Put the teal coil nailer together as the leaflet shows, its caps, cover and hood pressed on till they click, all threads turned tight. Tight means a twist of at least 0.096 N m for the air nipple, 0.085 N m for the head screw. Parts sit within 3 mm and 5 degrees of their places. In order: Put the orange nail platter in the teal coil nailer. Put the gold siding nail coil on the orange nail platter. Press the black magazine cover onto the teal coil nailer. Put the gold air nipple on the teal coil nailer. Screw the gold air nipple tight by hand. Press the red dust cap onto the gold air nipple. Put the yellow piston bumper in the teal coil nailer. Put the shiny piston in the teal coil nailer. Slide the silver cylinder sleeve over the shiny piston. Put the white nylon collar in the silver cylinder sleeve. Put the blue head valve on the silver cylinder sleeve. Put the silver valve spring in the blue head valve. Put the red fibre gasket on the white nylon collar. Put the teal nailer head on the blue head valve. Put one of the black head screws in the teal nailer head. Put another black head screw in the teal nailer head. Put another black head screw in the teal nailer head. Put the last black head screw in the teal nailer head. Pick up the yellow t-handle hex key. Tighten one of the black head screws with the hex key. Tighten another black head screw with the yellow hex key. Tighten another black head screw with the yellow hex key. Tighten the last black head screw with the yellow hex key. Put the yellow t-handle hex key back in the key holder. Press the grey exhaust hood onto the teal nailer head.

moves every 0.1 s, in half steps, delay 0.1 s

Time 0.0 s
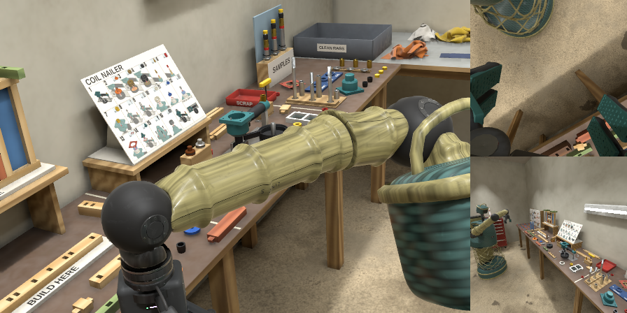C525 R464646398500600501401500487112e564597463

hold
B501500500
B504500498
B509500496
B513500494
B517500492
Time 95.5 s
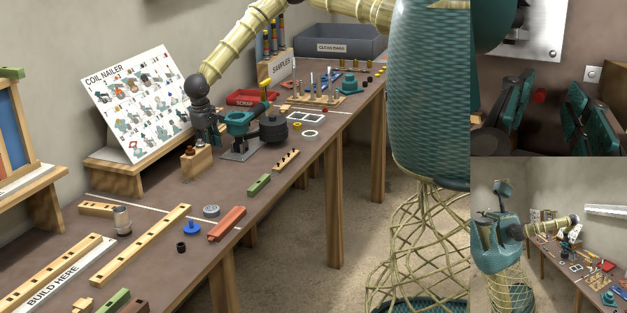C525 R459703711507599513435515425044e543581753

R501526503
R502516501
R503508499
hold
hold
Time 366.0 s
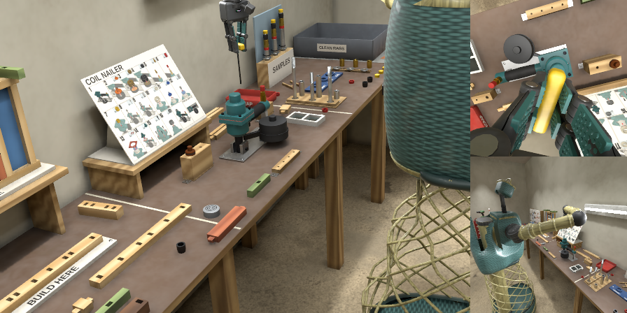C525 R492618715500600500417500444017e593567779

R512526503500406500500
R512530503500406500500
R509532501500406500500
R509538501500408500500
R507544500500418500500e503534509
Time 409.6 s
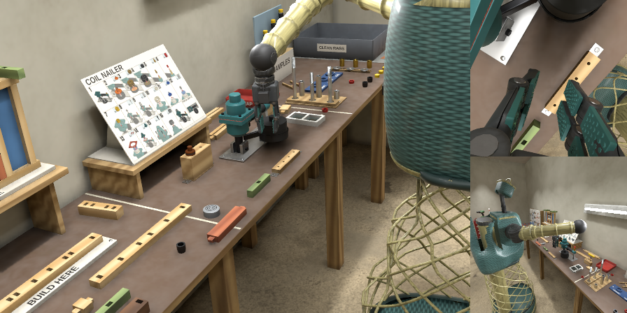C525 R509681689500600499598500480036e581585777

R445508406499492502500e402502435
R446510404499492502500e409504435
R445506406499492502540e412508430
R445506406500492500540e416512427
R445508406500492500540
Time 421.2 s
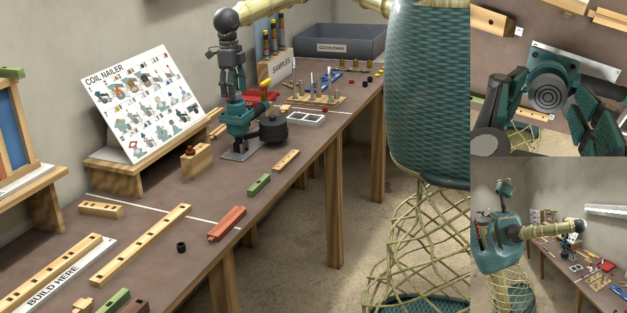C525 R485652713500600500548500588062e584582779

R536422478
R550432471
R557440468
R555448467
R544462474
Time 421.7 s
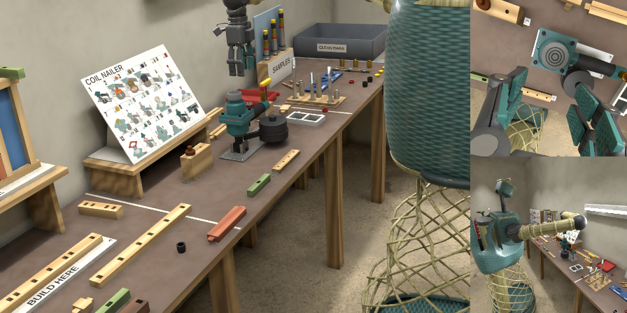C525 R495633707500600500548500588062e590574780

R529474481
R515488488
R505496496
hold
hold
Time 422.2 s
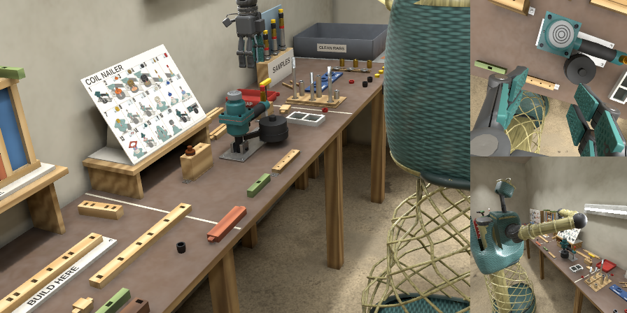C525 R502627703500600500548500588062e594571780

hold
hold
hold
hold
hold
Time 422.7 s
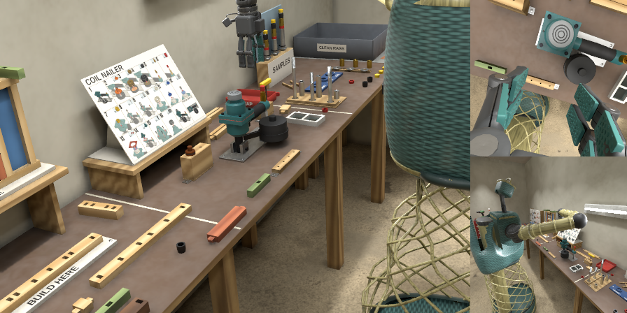C525 R502627703500600500548500588062e594571780

hold
hold
hold
hold
hold
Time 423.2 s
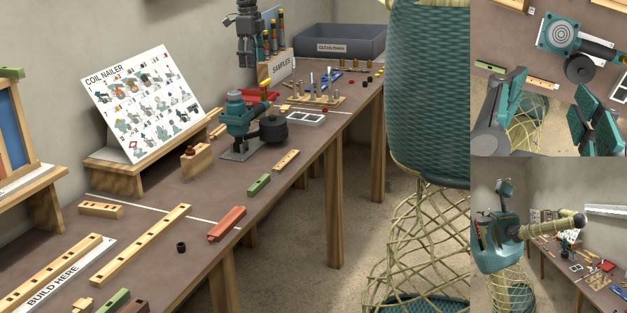C525 R502627703500600500548500588062e594571780

done
